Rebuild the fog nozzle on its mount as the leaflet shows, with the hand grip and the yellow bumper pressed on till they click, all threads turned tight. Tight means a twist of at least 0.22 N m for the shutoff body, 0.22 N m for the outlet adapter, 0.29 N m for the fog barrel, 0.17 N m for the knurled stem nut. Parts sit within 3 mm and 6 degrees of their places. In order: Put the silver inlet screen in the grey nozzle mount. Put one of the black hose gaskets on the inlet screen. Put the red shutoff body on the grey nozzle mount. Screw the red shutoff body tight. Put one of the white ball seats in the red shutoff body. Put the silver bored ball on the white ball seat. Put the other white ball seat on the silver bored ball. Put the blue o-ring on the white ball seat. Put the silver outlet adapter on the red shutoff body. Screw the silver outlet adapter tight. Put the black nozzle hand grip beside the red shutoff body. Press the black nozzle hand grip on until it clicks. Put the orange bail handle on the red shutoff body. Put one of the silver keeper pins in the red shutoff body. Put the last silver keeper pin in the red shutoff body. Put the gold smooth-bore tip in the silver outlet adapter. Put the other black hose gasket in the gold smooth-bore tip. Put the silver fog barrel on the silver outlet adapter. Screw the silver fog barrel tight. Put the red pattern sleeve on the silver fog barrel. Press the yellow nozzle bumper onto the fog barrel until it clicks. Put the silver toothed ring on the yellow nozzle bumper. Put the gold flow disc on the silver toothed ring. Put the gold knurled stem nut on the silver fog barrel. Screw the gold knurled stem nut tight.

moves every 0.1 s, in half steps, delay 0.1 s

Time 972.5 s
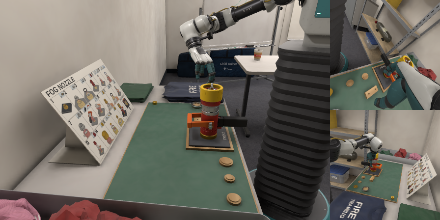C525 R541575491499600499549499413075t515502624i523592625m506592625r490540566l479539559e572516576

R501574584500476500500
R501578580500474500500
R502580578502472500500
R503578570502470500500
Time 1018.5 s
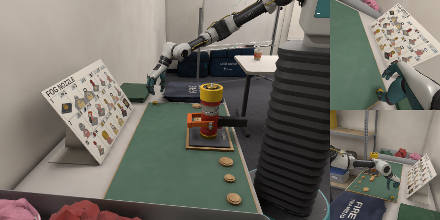C525 R486601528500600499415500447040t515520625i523574626m506574625r490540566l478539559e578532572

R484544529502534500500
R494524511502522500500
hold
R502496498
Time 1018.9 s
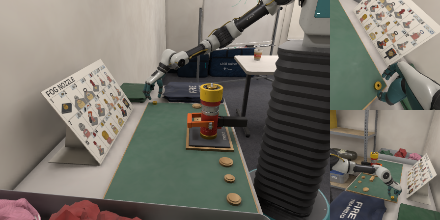C525 R483608532501600500408501462040t515520625i523574626m506574625r490540566l478539559e579537566

hold
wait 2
R503496497
hold
hold
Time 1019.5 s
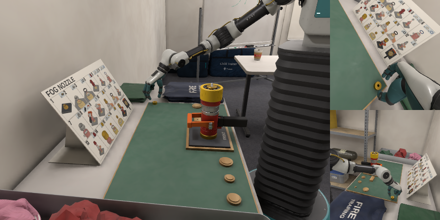C525 R483608531500600500408501461040t515520625i523574626m506574625r490540566l478539559e579538566

R504496499
hold
hold
R505512497
R507526495500500502500
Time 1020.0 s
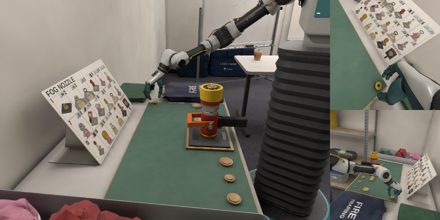C525 R483609531500600500408500461040t515520625i523574626m506574625r490540566l478539559e580538566

R508534493
R503524497
R502514498
hold
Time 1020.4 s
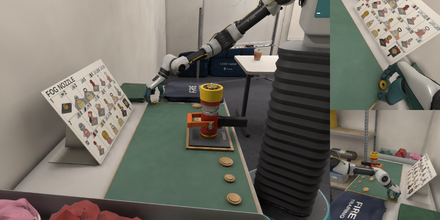C525 R484615531500600500408500461040t515520625i523574626m506574625r490540566l478539559e580541561

hold
Rt500507500i500493500m500494500
Rt500513500i500487500m500488500
Rm500488500
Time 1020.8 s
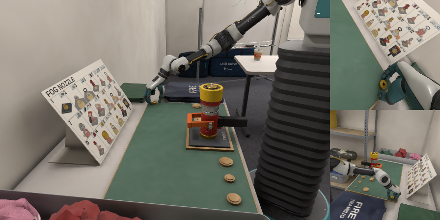C525 R484615531500600500408500461028t515526625i524567626m506569625r490540566l478539559e581542561

Rt500505500m500495500
Rt501503499i500497499m500499499
Rt501511497i499494498m500496498r500500498l501500499
Rt502518494i499491497m499492497r500500497l501500497
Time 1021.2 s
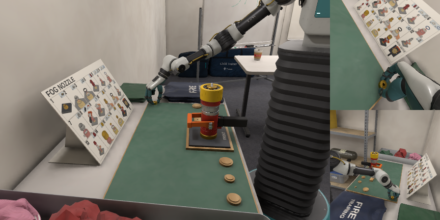C525 R484615531500600500408500461019t515529625i524562626m507564625r490540566l479539559e581542561

Rt502520493i498490496m499491496
Rt502520493i498488496m499490496r500500497l501500497
Rr500500497
Rr500500497l500500498
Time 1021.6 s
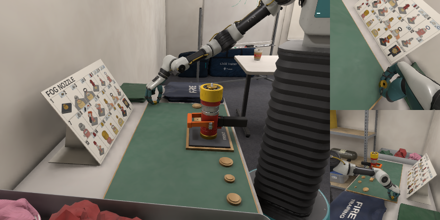C525 R484615531500600500408500461017t514531624i524562625m506564625r490540562l479539555e581542561

Rr500500497l500500498
hold
R502492498r500501497l500501498
R505476497500494500500
R507458495500488500500
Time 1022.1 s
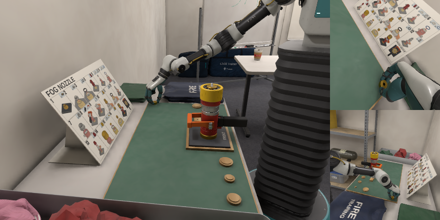C525 R484614531500600500408500461017t514531624i524562625m506563625r490541558l479540553e580541563

R514440481500476500500r499501498l500501499
R524428462500468500500
R536424444500464500500
R547426432500466500500
